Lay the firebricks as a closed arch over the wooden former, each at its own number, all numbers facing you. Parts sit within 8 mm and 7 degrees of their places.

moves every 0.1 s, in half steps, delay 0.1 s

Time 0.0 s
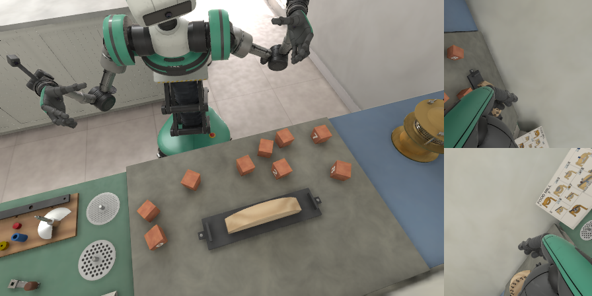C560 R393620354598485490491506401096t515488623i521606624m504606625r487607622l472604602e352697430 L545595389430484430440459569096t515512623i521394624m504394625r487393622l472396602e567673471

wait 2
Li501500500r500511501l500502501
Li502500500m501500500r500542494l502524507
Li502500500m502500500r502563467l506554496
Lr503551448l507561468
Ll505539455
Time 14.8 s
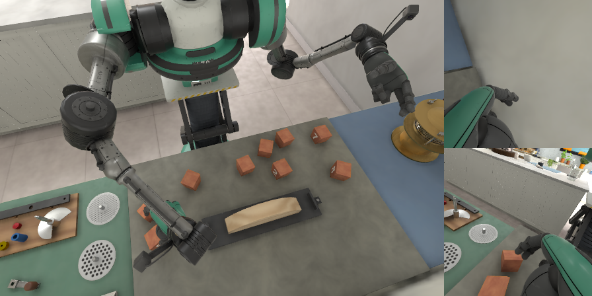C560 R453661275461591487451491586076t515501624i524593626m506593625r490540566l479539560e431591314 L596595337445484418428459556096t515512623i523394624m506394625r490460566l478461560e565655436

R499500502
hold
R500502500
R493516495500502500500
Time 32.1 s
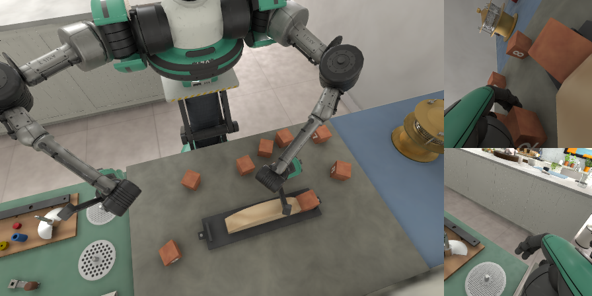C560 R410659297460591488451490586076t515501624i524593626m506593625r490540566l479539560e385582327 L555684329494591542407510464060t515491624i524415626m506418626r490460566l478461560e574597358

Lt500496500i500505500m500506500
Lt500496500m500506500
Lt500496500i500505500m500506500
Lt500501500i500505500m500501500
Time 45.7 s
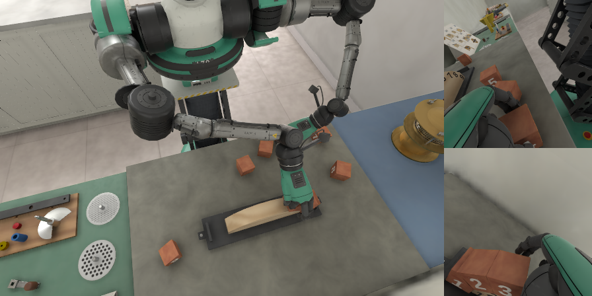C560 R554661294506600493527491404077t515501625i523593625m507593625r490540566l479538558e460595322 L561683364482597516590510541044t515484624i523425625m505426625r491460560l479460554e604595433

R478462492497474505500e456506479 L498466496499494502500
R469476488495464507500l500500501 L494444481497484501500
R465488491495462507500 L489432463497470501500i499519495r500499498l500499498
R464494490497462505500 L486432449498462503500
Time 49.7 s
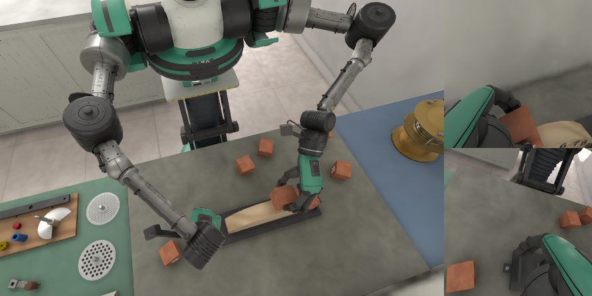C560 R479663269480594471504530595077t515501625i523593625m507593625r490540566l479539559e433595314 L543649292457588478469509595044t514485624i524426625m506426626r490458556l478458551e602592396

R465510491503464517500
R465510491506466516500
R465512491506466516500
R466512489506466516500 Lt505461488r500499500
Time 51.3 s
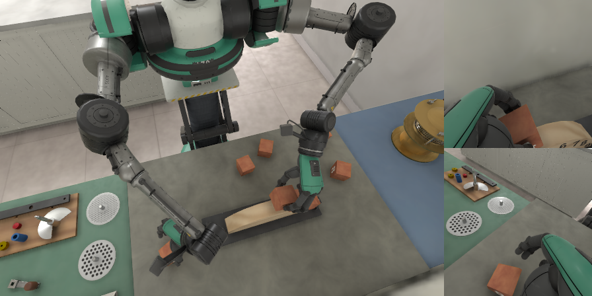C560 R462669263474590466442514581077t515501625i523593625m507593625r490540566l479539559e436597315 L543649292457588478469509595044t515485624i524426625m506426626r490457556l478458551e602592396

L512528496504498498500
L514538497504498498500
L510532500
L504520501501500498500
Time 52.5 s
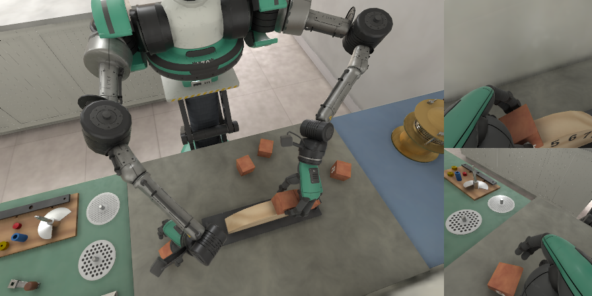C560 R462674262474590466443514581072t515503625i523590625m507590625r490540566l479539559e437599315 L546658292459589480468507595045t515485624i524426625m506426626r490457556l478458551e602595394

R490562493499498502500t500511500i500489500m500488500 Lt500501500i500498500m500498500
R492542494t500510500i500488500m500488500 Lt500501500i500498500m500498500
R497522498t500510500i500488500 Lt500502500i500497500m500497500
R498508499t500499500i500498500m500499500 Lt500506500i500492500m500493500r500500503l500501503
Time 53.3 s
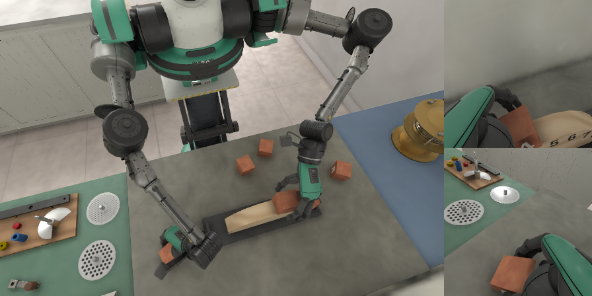C560 R460685261473590465442514580045t515515624i524575626m506576625r490540564l479539558e442608318 L546658292459589480468507595074t515498625i524409626m506410626r490459562l478460556e602595394

Rt503538488i498481495m499480493r500500497 Lt500501500r500500502l500500502
Rm499480494r500500497l500500498 L500498500r500500502
Rr500500497l500500498 L508474503
L520446506500496500500r500501501l501500501e509472523
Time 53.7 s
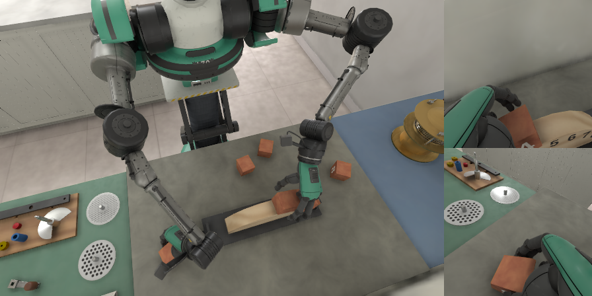C560 R460685261473590465442514580044t515516624i523575625m506575625r490540561l479539555e442608318 L546658292459589480468507595078t515500625i524407626m506407626r490459565l478460558e602595394

R500488500499502497500r500501497l500501498 L546450525502484497500r500501501
R499476502501504496500e486476493 L570474546506472495500l500501501
R500470500498514492500 L582498557506464495500l500501501
R503472499497526486500r500501498l500501499 L586512559505462493500
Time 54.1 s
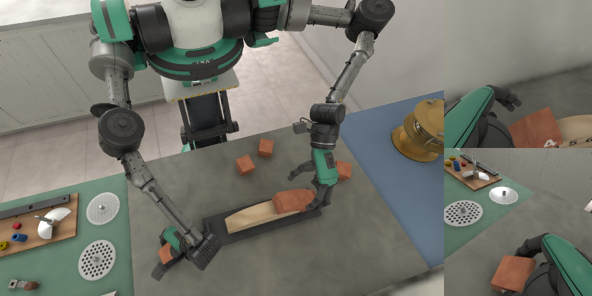C560 R460683261475591466444515582044t515516624i523575625m506576626r490541558l479540553e441606317 L558649299465590476455506589078t515500625i524407626m506407626r490460566l479461559e604591403

R505476503498534482500 L587522560503462495500
R508478503498534482500 L586524559503462495500
R508482503498534482500r499502499l500501499 L583528559503462495500
R507484505500534483500 L583530559501460496500
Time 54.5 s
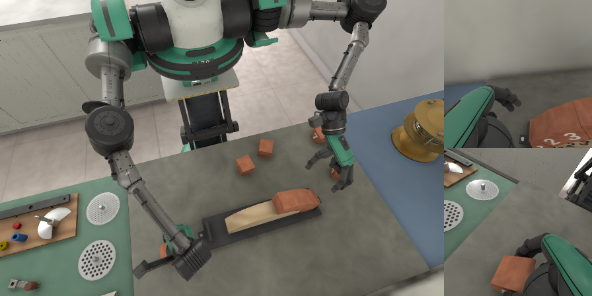C560 R461679262479593471471523593044t515516624i523575625m506576626r490542556l478541551e436603316 L579655313477592469429506570078t515500625i524407626m506407626r490460566l479461560e606593422

R507486505500534483500 L584532558499460497500
R509486504499534484500 L582536557498462499500
R511486505500534486500 L581540556497462498500
R511486505501534484500 L580544553497462498500
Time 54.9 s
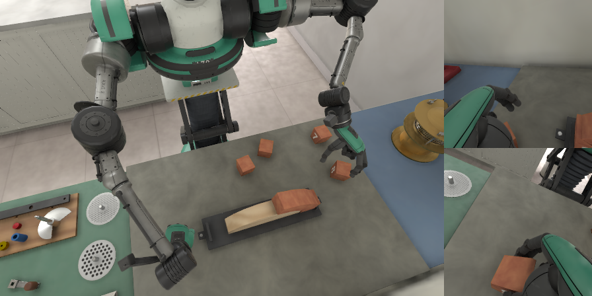C560 R463676262483595475496525597044t515516624i523575625m506576626r490543556l478542551e431603315 L595661324487592463413508549078t515500625i524407626m506407626r490460566l479461560e605594430

R511488505501534484500 L567544544496466499500
R509488504503534485500e470494501 L549540531497474501500
R510490507503534485500e468494500 L526524518497484501500
R511488505502536487500e466498501 L509508508
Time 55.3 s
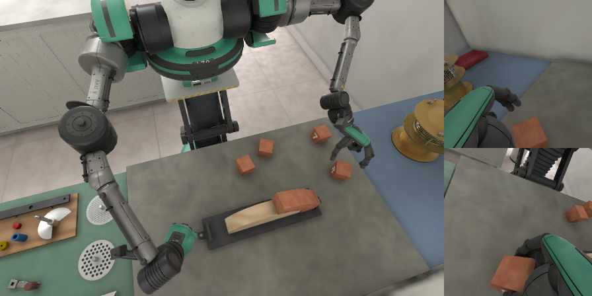C560 R465675264488597480523522595044t515516624i523575625m506576626r490543556l478542551e426603315 L609670332496591459404509528078t515500625i524407626m506407626r490460566l479461560e604594435

R511488505502536487500e464500502
R510490507503534488500e467502502
R510490507505534486500e463502504
R510490507505536486500 L500500500
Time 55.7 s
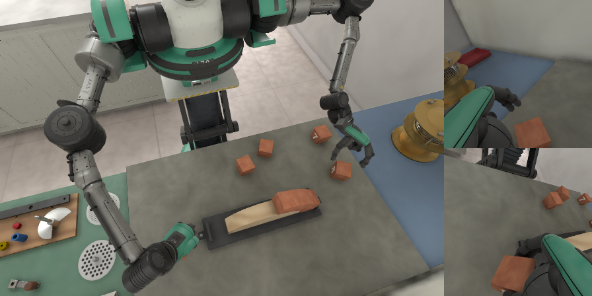C560 R468673265493599485550517585044t515516624i523575625m506576626r490543556l478542551e418602315 L609671333497591458404509527078t515500625i524407626m506407626r490460566l479461560e604594435

R511488505505536489500
R513490506505536489500
R513492506505536489500
R511492505507536490500
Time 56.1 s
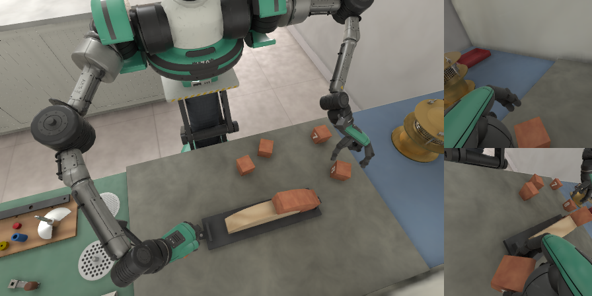C560 R471672266498599490572508569044t515516624i523575625m506576626r490543556l478542551e411604317 L609671332497591458404509527078t515500625i524407626m506407626r490460566l479461560e604595435

R511490505507536490500
R512490508507536490500e467500509
R512492508507536490500e466496511
R513492506508536491500
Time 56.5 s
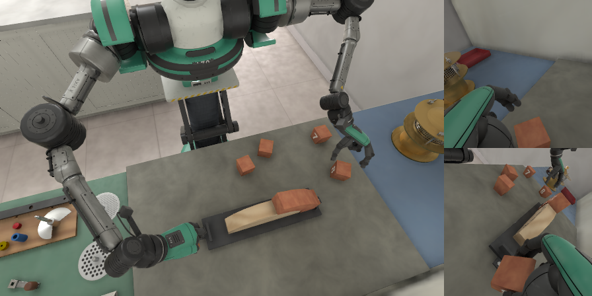C560 R474671268504600496590498543044t515516624i523575625m506576626r490543556l478542551e402604320 L609671332497591458404509527078t515500625i524407626m506407626r490460566l479461560e604594435

R511492505508536491500
R513492506508534491500
R512492508509534494500
R512492508511536495500
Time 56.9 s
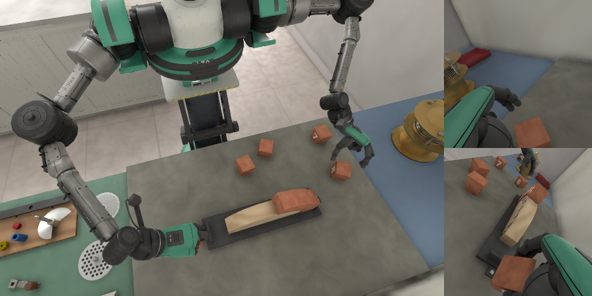C560 R477670269508600500597492521044t515516624i523575625m506576626r490543556l478542551e397605322 L609671332497591458404509527078t515500625i524407626m506407626r490460566l479461560e604594435

R510494507511536495500
R513494506511536495500
R513494506511536495500e484490506
R513494506512536494500e484486506
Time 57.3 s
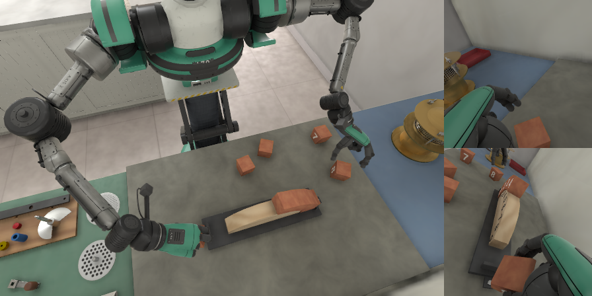C560 R480669271513599506599488493044t515516624i523575625m506576626r490543556l478542551e392604324 L609671332497591458404509527078t515500625i524407626m506407626r490460566l479461560e604594435

R513494506511536495500
R512494508512534496500
R513494506512534496500
R513494506514536497500
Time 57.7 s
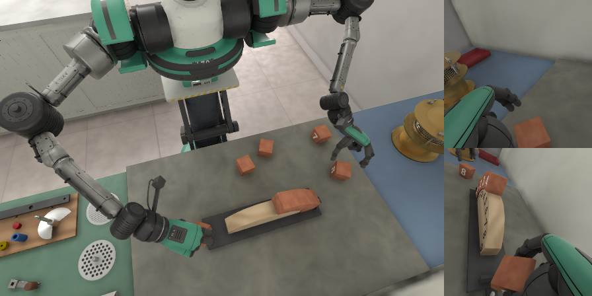C560 R482669272518598510593486466044t515516624i523575625m506576626r490543556l478542551e389602325 L609671332497591458404509527078t515500625i524407626m506407626r490460566l479461560e604594435

R513496506516536499500
R513496506516534499500
R513496506516534499500e507470493
R513496506516536499500
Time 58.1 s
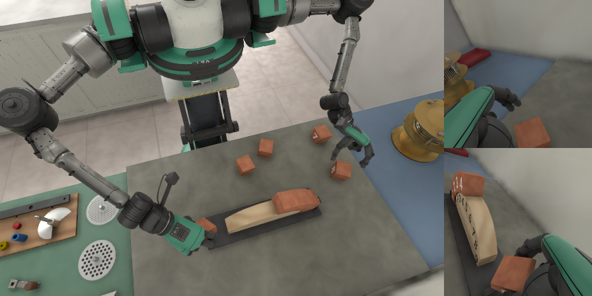C560 R485669274523596516581490442044t515516624i523575625m506576626r490543556l478542551e389598325 L609671332497591458404509527078t515500625i524407626m506407626r490460566l479461560e604594435

R514496507516536499500t502537489m500479493
R513498509517534500500
R511500505516534501500
R513500506518534502500
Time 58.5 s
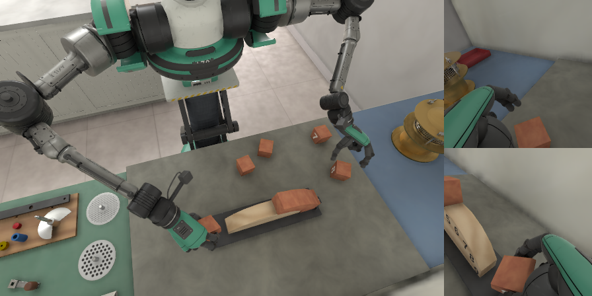C560 R489669275528594521560499420044t514516624i523575625m506576626r490543556l478542551e392591323 L609671332497591458404509527078t515500625i524407626m506407626r490460566l479461560e604594435

R513502506519534501500
R511502505519534501500
R508504506516530501500
R507502505512522501500
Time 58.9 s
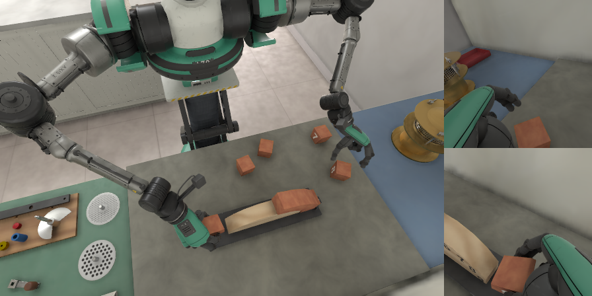C560 R491670276532591525541510409044t514516624i523575625m506576626r490543556l478542551e394591322 L609671332497591458404509527078t515500625i524407626m506407626r490460566l479461560e604594435

R503500502506512502500
hold
hold
hold
R509516501499508497500e511504495
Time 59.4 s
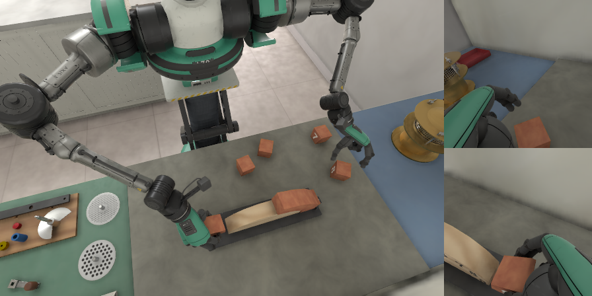C560 R492670277533591526534514407044t514516624i523575625m506576626r490543556l478542551e395592321 L609671332497591458404509527078t515500625i524407626m506407626r490460566l479461560e604594435

R516534501498512496500
R512534503499508497500t504537489
R506524502
R502522501
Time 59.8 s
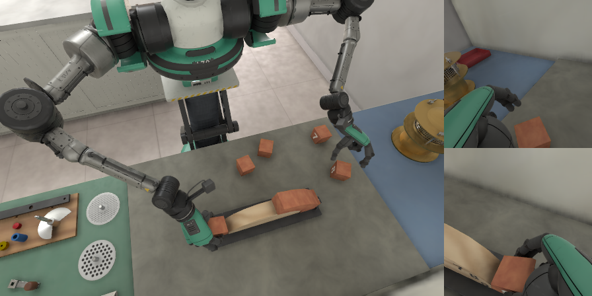C560 R494676277537590523529513405044t514516624i523575625m506576626r490543556l478542551e398594320 L609671332497591458404509527078t515500625i524407626m506407626r490460566l479461560e604594435

R499526502
R499524502
R499518502
R497508501
